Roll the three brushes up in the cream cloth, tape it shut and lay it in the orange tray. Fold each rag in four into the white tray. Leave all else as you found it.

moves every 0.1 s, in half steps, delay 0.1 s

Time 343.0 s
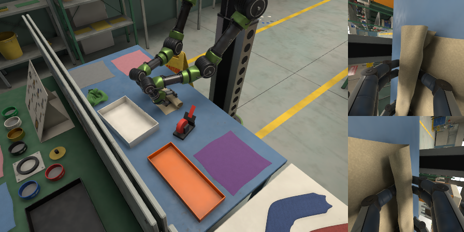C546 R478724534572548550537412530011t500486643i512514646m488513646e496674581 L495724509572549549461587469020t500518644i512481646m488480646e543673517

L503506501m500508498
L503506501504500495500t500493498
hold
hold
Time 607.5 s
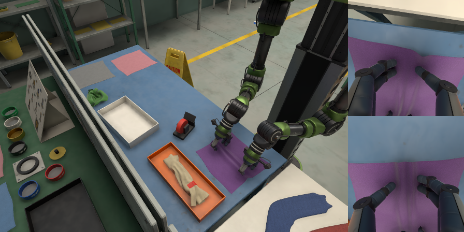C546 R556728419500600500581500558047t500468646i512532647m488532646e610691503 L582728383500600500421500439039t500529645i512472646m488473646e675691422

Li500497501
Rt500495500i500504500m500505500 Lt500505501i500495501m500496501
Rm500504501 Lm500496501
Rt500494500i500506501m500506501 Lt500506501i500493501m500493501
Rt500495500 Lt500505500
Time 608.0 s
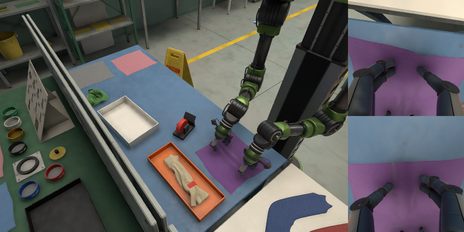C546 R556728419500600500581500558057t500463645i512537646m488537646e610691503 L582728383500600500421500439045t500532646i512469646m488471647e675691422

Rt500495500i500506500m500507500 Lt500507500i500492500m500492500
Rt500499500i500505500m500506500 Lm500493500
Rt500501500 Lm500494500
Rt500505500i500498500m500498500 Lm500497500
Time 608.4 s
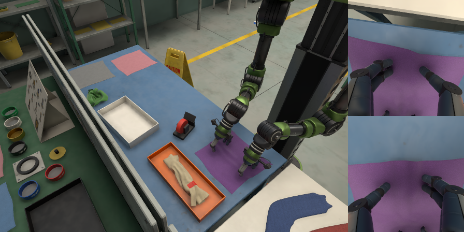C546 R555728418500600500581500558066t500458645i512541647m488541647e610691503 L582728383500600500421500439055t500537646i512465647m488466647e675691422

Rt500513498i500489499m500489499 Lt500491498i500507499m500507499
Rt500520496i500482498m500482498 Lt500482496i500514498m500515498
Rt500519496i500482498m500481498 Lt500477494i500519497m500519497
Rt500494502i500501501m500501501 Lt500483496
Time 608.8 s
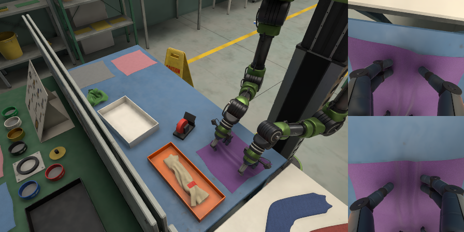C546 R556728419500600500581500558048t500469644i512534646m488534646e610691503 L582728384500600500421500439046t500531644i512467646m488469646e675691422

Rt500484503i500512502m500512502 Lt500512503i500492502m500491502
Ri500517502m500517502
Rt500490501i500514501m500515501
Ri500510500m500511500 L503502501i500492501m500491501
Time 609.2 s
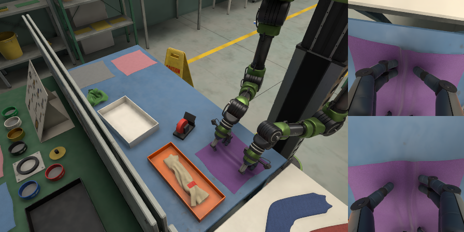C546 R556728419500600500581500558056t500463645i512536647m488536647e610691503 L582728383500600500421500439038t500528644i512472646m488473646e675691422

R502506503t500499500 Li500494500m500493500
R502500503m500504500 L503500501
R504494502i500502500m500502500 L504494502
R504488502i500501500m500501500 L504488502i500498501
